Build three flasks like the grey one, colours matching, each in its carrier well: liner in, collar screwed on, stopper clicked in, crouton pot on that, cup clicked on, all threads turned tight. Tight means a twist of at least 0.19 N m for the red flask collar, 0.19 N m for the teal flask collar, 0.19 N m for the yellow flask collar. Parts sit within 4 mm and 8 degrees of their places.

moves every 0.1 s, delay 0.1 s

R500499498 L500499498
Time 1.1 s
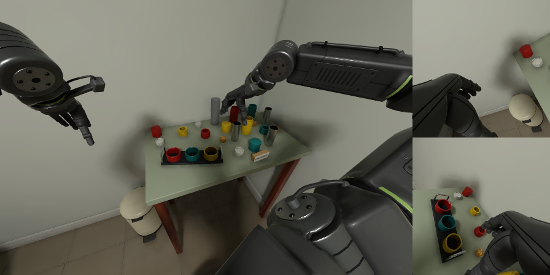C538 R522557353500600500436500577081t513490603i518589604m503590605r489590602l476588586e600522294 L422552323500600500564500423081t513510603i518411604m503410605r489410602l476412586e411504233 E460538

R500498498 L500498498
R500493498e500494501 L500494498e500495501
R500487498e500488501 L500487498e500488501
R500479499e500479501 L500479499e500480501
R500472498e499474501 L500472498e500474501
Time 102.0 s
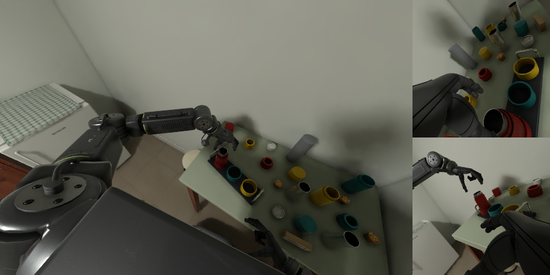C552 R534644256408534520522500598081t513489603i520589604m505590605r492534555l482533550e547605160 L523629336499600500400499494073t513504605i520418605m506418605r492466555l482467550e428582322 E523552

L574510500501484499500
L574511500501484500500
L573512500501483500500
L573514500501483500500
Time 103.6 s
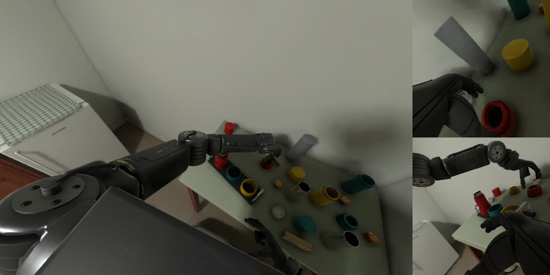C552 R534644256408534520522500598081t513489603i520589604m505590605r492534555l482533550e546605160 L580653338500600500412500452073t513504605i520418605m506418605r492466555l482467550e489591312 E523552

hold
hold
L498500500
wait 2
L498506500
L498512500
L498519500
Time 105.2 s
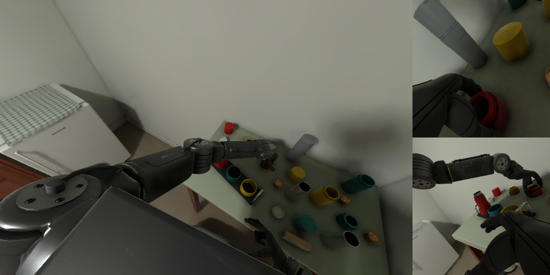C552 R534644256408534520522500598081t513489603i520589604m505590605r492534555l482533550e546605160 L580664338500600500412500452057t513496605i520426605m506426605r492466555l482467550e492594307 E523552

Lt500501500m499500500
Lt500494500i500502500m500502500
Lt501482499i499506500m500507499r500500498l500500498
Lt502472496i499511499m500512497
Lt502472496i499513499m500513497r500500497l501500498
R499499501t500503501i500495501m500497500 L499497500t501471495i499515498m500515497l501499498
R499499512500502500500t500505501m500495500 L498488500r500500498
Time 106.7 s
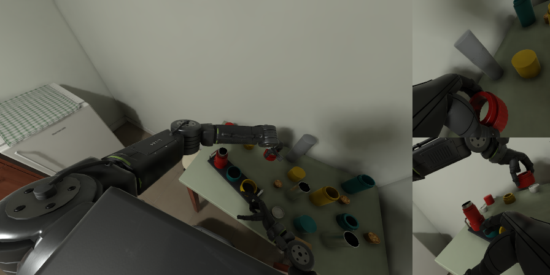C552 R534643285412534533535501594076t513495604i520583605m505584605r492534555l482533550e551618176 L577639338500600500414501449052t513494605i521429605m505429605r492466549l482467544e482584319 E523552

R498494579501513499500e509523563 L440454500499483500500
R498494578501513499500e506519565 L433464500499481500500
R498495576501513499500e503515565 L429472500499479501500r500499499l500499499e443482516
R498495565500511499500e500510557 L426479500500478501500e443470515
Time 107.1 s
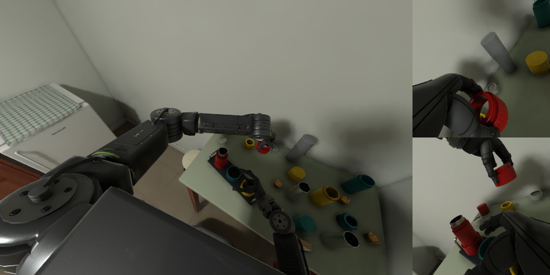C552 R534642309417534544547500588076t513495604i520583605m505584605r492534555l482533550e555625194 L561624338501600500423501436052t513494605i521429605m505429605r492466548l482466543e466579326 E523552

R498496551500509499500e498506546 L425484500500478501500e444459514
R499496531 L424491500500478501500e445456510
L425499500499478501500e448458505
R500498505 L433512499499480501500e456467501
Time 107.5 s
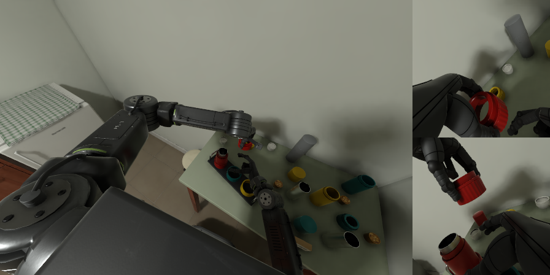C552 R534641326422534552555500583076t513495604i520583605m505584605r492534555l482533550e555628209 L539618338501600501439501421052t513494605i521429605m505429605r492465547l482465542e449570330 E523552

L445524499499483501500e467481498
L463532499499488501500e480497497
L479532499e490507497
L490524499
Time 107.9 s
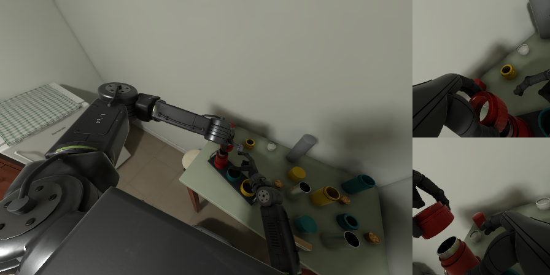C552 R534640328422535553556500583076t513495604i520583605m505584605r492534555l482533550e555628211 L521623339501600501455501411052t513494605i521429605m505429605r492465547l482465542e438562331 E523552

hold
hold
hold
hold
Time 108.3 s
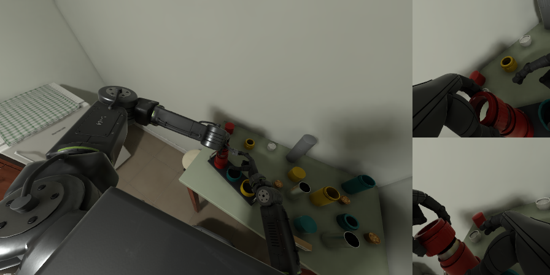C552 R534641328422535553556500583076t513495604i520583605m505584605r492534555l482533550e555628211 L519629338500600500457500410052t513494605i521429605m505429605r492465547l482465542e436564330 E523552

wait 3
R501500499 L501499499
L502499498
hold
R501499499
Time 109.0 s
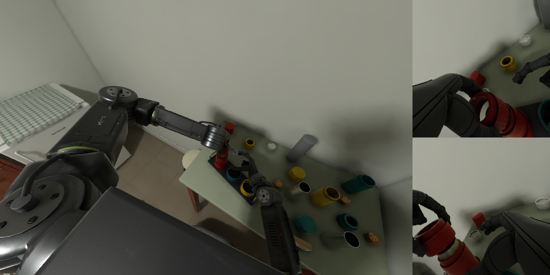C552 R534641328422535553556500583076t513495604i520583605m505584605r492534555l482533550e555628211 L519630338500600500457500410052t513494605i521429605m505429605r492465547l482465542e437565330 E523552

hold
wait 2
R493502504e501500506
R487505508e500500511
R480508513e495501516
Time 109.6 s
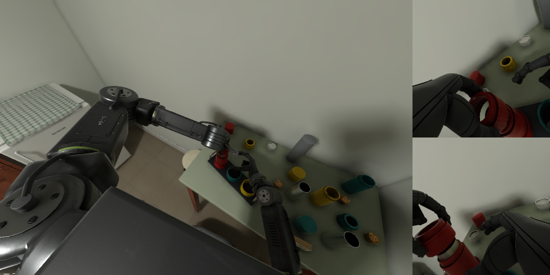C552 R534641328422535553556500583076t513495604i520583605m505584605r492534555l482533550e555628211 L519630338500600500457500410052t513494605i521429605m505429605r492465547l482465542e437565330 E523552

R476509515 Lt504471495i498514499r499499500
R474510517
R473510517
R475510516
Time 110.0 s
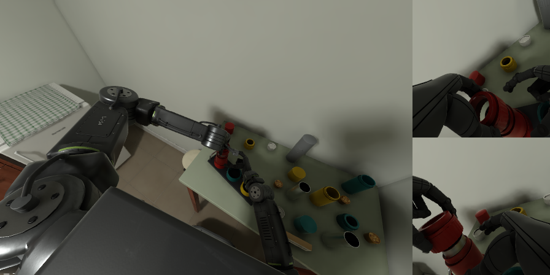C552 R528643333422534553556500583076t513495604i520583605m505584605r492534555l482533550e553628216 L519629338500600500457500410052t515494605i520429605m505429605r491464547l482465542e437565330 E523552

R478509513t500503500i500497500m500497500 L500499499t500471495i498515498
R485506509t500506500i500495500m500495500
R491504504500501500500i500495500m500495500
Rt500505500i500495500m500495500
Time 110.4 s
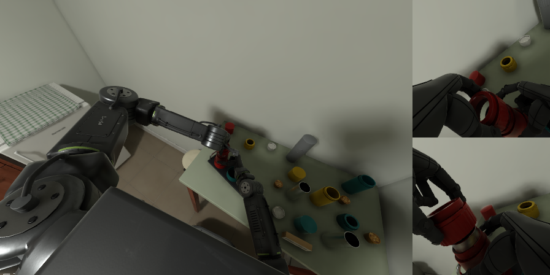C552 R521646338422534553556500583070t513498604i520580605m505581605r492534555l482533550e548628221 L519629338500600500457500410052t515494605i520429605m505429605r491464547l482465542e437565330 E523552

Rt500505500i500495500m500495500
Rt500505500i500495500m500495500
Rt500505500i500495500m500495500
Rt500505500i500495500m500495500
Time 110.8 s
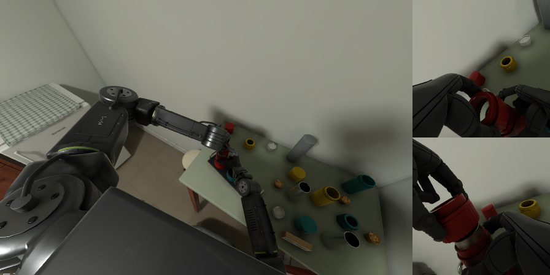C552 R520647338423535553557500582059t513503604i519575605m505576605r492534555l482533550e547628221 L519629338500600500457500410052t514494605i520429605m505429605r491464547l482465542e437565330 E523552

Rt499500500i500499500m500495500
Rt500507500i500497500m500497500
Rt501519499i500492500m500493499r500500498l501500498 Lt500471495
Rt502531495i499486499m500488497
Rt502532494i499485499m500486497r500500497
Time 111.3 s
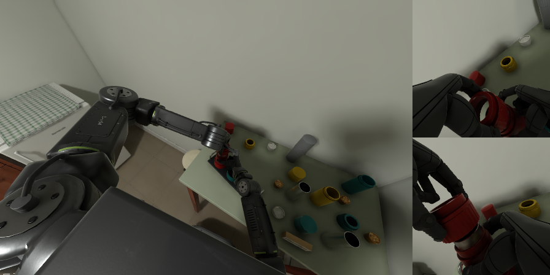C552 R520647338423535553557500582053t513506604i520571605m505572605r492534555l482533550e546628221 L519629338500600500457500410052t514494605i520429605m505429605r491464547l482465542e437565330 E523552

Rt502531493i499483498m499484496l500500498
Rr500500498
Rr500500498l500500498
Rr500500498l501501498 L501503499t500473496i499514499m500513498
L502506500
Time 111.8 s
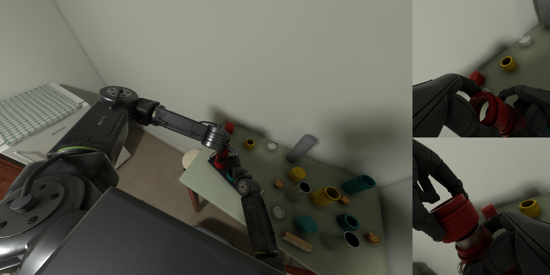C552 R520647338423535553557500582051t513508604i520571605m505572605r492534551l482533546e546628221 L519629338500600500457500410052t513494605i520429605m505429605r491464547l482465542e437565330 E523552

Rr500500498l500501498 L502509500t501474496i499513499
L501511499t502475496
L501511499
Rr500501498l500501499 L500512499t502476496
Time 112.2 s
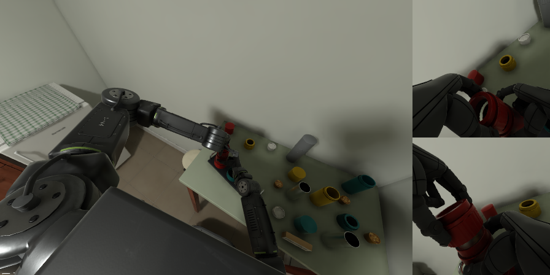C552 R520647338423535554557500582051t513508604i520571605m505572605r492534549l482534544e546628221 L519632339500600500457500410052t512493605i520429605m505429606r491464547l482465542e438566330 E523552

L501512499
L500511498500502500500
L500507499500510500500
Rm500484497r500501499l500500499 L500504499500521500500e488492499
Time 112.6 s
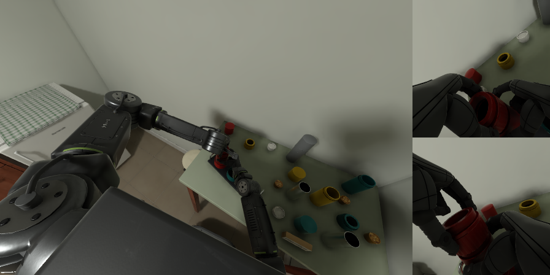C552 R520647338423534554557500582051t513508604i520571605m505572605r492535548l482535543e546628221 L520636339500600500456500410052t512494604i520429605m505429606r491464547l482465542e438568329 E523552

L500501499500536500500e482483499
L500501499499549500500
R501499499 L500501499499558500500
L500501498499561500500e500458505
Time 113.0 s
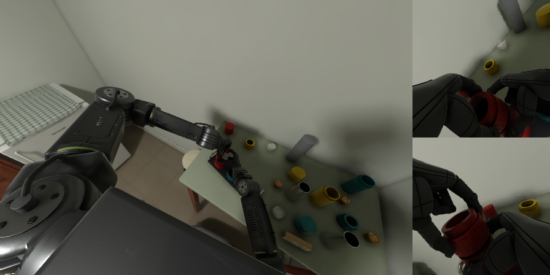C552 R520647338423535554557500582051t513508604i520571605m505572605r492536547l482535542e547628221 L520637339499600500427499431052t513494604i520429605m505429605r491464547l482465542e434565329 E523552

L500500499500556499500e511456507
Re501501501 L500500499500548499500e518461506
L500500501500541499500e514480505
L501500501501537499500t503476497i499512499
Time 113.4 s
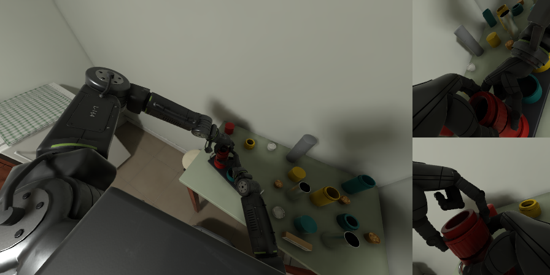C552 R520647338423534553557500582051t513507604i520570605m505571605r492536547l482535542e546628221 L520636338499600499402499483052t512494604i520429605m505429605r491464547l482465542e434553331 E523552

L501499501501536499500t503477497m500512498
L501499499500530499500t500489499i499506500m500506499
Lt497500500i499500500m500499500
L500499498499511500500t497501500i500499500
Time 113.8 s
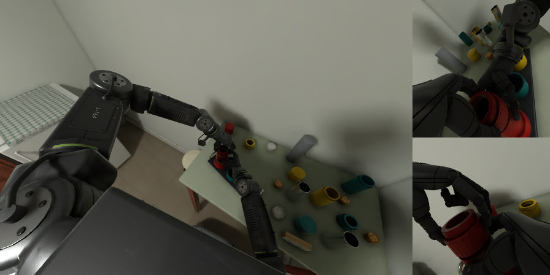C552 R520647338423534554557500582051t513507604i520571605m505571605r492536547l482535542e547628221 L520637339499600501401499517053t515494604i520428605m505429605r491464547l482465542e436555331 E523552

Lt497501500i500499500m500498500
L500499499500502500500t498502500i500499500m500498500
Lt499503500i500497500m500497500
L500500499500494500500t500506500i500492500m500493500r500500502l500501501
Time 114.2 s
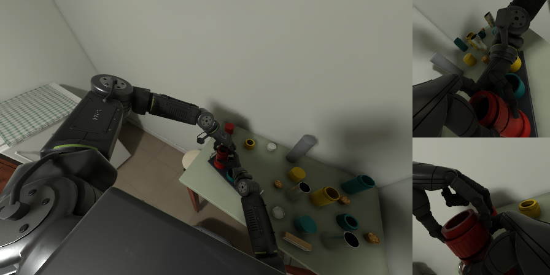C552 R520647338423535554557500582051t513507604i520571605m505571605r492536547l482535542e547628221 L520637339500600500403500523058t512497604i520426605m505426605r491464547l482465542e435557330 E523552

L500499498500484500500m500495500r500500503l500502504
L500499498500473500500t501502500i500497500r500501503l501503504e501483501
Re500502502 L501498497500465500500i500501500r500502505l501501505e493495499
L501498496500460500500i500502500r500501503e483519494
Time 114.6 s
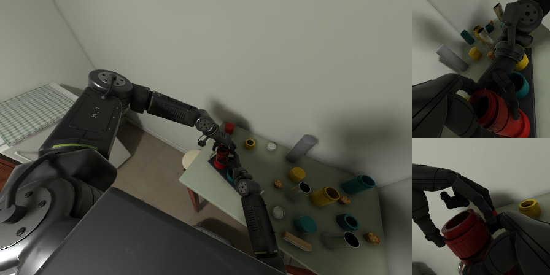C552 R520647338423535553557500582051t513507604i520571605m505571605r492536547l482535542e547628221 L519637339499600500400499507069t512501604i520419605m505421605r491465550l482467546e435554331 E523552

L502498497500454499500r500500503e480537491
L501497499501446499500r500500502l500500501
L501496502502439498500l500500501
L501495502503436498500t500498500i500501500m500501500r500501502l500500501
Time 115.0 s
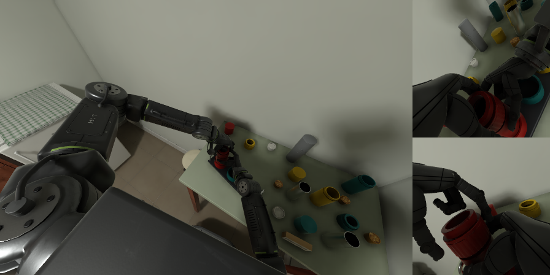C552 R520647338423535553557500582051t513507604i520571605m505571605r492536547l482535542e547628221 L519637338498600498405497468068t513501604i520421605m505421605r491465554l482467549e430561329 E523552

L502496502503441498500t500496501
Rt503532494i498484498r499501500 L502496500502449498500t500499500e523523500
L501497499502464499500t500496500i500502500m500502500
L501498499t500487500i500506501m500506500r500500498l501500499
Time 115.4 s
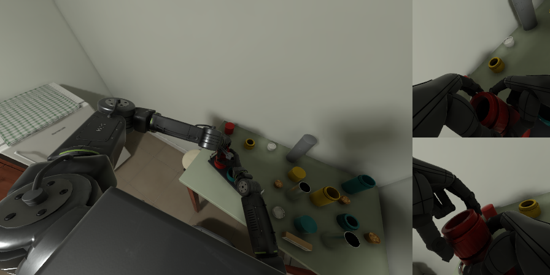C552 R520647338423534553557500582051t513507604i519571605m505571605r491536547l482535542e547628221 L520636338500600499446499416064t513498605i520422605m505422605r491466556l482467550e433572327 E523552

Lt499500500i500501500m501500500r500500499l501500500
Lt500503500m501500500r501500500
Lt500505500m500498500r500500501l500500501
hold
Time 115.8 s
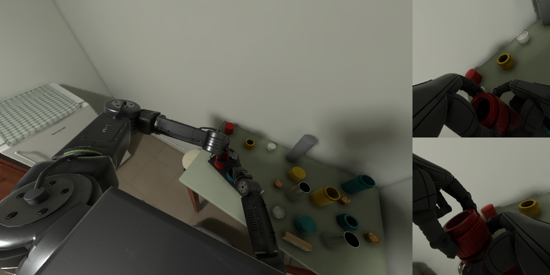C552 R520647338423534553557500582051t513508605i519571605m505571605r491536547l482535542e547628221 L520636339500600500457500410061t512497605i520423605m506423605r492466555l482467549e436574328 E523552

Lt500501500i500501500m500501500
Lt500497500i500505500m500505500
L500500498
Lt500497500i500505500m500505500
Lt500497500i500505500m500505500
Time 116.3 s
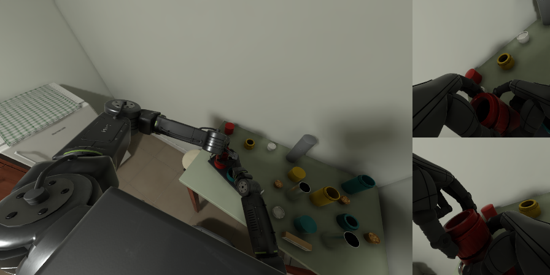C552 R520647338423534553557500582051t513508605i519571605m505571605r491536547l482535542e547628221 L520636339500600500457500410057t512497605i520427605m505427605r491466556l482467550e436574328 E523552

Lt500501500i500501500m500501500
Lt501491500i500504500m500504499r500500499l500500499
L500499498500507500500t501482499i499508499m500508498r500500497l500500498
L500499498500518500500t501476498i499511499m500511498l501500498
L500499499500533500500t501478498l501500498
L499500499500546500500t501477497i499513499m500513498r500500498l501499498
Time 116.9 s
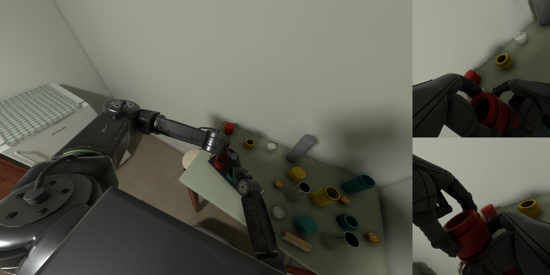C552 R520647338423534554557500582051t513507605i519571605m505571605r491536547l482535542e547628221 L520636338500600500452500412053t513494605i520429605m505429605r491466553l482467548e435573327 E523552

L499500499500555500500r500500498e481472501
L500500498499560500500r500500498l500500498
L500500499499560500500t500478497r500500498l500500498
L500500499499556499500
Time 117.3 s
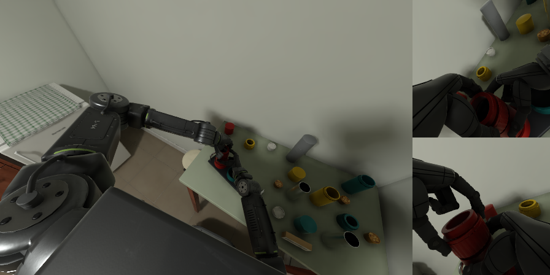C552 R520647338423535554557500582051t513507605i519570605m505571605r491536547l482535542e547628221 L520636338499600500415499447052t513493605i520429605m505429605r492466551l482466546e430566328 E523552

L500499501500550499500r500499498l500500498e513474507
L500499502501544499500
L501499502501537499500t502484499i499509500m500510499r500500499l500500499
L501499500500527499500t499495500i500503500m500503500r500501501l500500501
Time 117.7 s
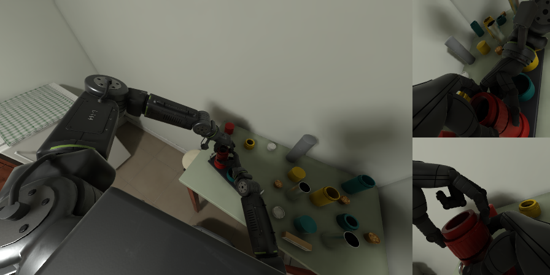C552 R520647338423534554557500582051t513507605i519570605m505571605r491536547l482535542e547628221 L519636338499600500400499500052t512493605i520429605m505429605r492466549l482466544e432557330 E523552

Lt498500500i500499500m500499500
Lt497501500m500498500
Lt497502500i500498500m500498500
Lt498502500i500498500m500498500
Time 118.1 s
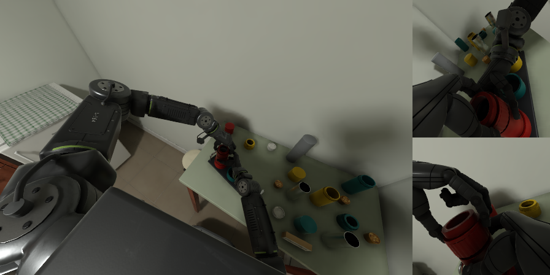C552 R520647338423535554557500582051t514507605i519570605m505571605r491536547l482535542e547628221 L520636339500600500403500522055t513495605i521427605m505428605r492467550l482466545e433560330 E523552

Rt501532493i500485498 L500499498500498500500t499505500i499494500m500494500r500500501l500500501
L500499499500489500500t501504500r500500502
L500499499500478500500l500500501
L500500498500466500500i500499500r500500502l500500501e494493499
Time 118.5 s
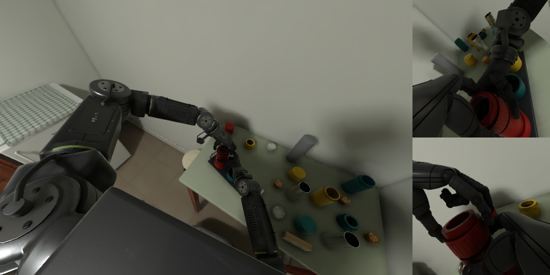C552 R520647338423535554557500582051t513507605i520570605m505571605r491536547l482535542e547628221 L520636339500600500402500521065t511500605i520422605m505422605r492467551l482466546e433560330 E523552

L501500496500458500500t501500500r500500502l500500501e487511495
L501499496500451500500l500500501e484530491
L502498498500444499500r500500502l500500501e488539490
L502497501502438498500l500500501
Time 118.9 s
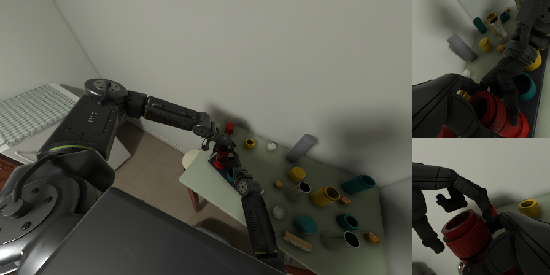C552 R520647338423535553557500582051t513507605i520570605m505571605r491536547l482535542e547628221 L519636338498600499401498484067t512500605i520420605m505421605r492467553l481466547e430560329 E523552

L502497502502435498500t500501500i500501500r500499502l501501503
L502496501503440498500t501500500m500501500e518532497
L502497501502448498500t501493501i500504501m500504500r500499500l501500501e523523500
L501498500502462499500t500499500i500502500m500502500r500500501l500500501
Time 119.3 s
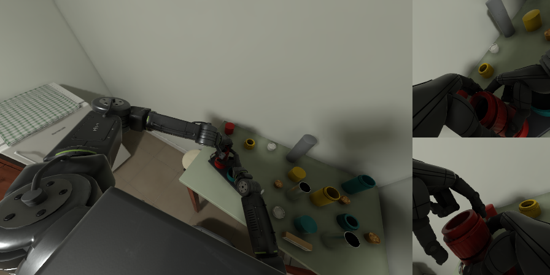C552 R520647338423535553557500582051t513507605i520571605m505571605r491536547l482535542e547628221 L520636338499600499430498429067t512501605i520421605m505421605r492466555l482467549e431572326 E523552

Lt500496500i500503500m500502500r500501500
L500499498t500489500i500507500m500506500r500500498l500500499
Lt500501500i500501500m500501500r500500499l501500500
Lt500503499i500498500m500499500r500500501l501500500
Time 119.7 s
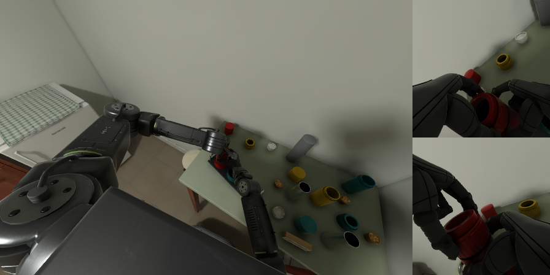C552 R520647338423534553557500582051t513508605i520571605m505571605r491536547l482535542e547628221 L520636338500600500456500410058t513495605i520426605m505425605r492466555l482467550e435576327 E523552

Lt500504499i500496500r500500501l500500501
Lt500503499i500499500m500501500
L500500499t500496500i500504500m500505500
Lt500494500i500504500
